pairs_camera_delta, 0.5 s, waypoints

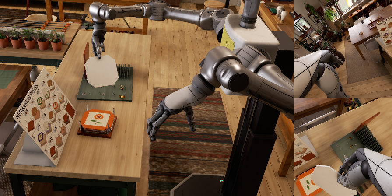R -248 -214 1745, 19 98 -11, -29 16 94, 0, tips 17 43 134, 26 58 135, 7 58 135, -11 47 60. L 71 86 950, -5 83 56, 96 -10 25, 104, tips 9 10 133, 25 -112 135, 6 -113 135, -11 -113 131. Base. Camera 1107, 6 -83 -55

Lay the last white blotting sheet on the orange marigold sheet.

R: position x=+12 y=+160 z=-31 rotation rx=-23.4 ry=+22.4 rz=+11.6 grip=+1 thumb thumb_x=-1 thumb_y=+16 thumb_z=-6 index index_x=-2 index_y=-7 index_z=-3 middle middle_x=-1 middle_y=-6 middle_z=-3 ring ring_x=+0 ring_y=-1 ring_z=+0 | L: position x=+0 y=+0 z=+0 | base forward=+0 left=+0 turn_left=+0.0
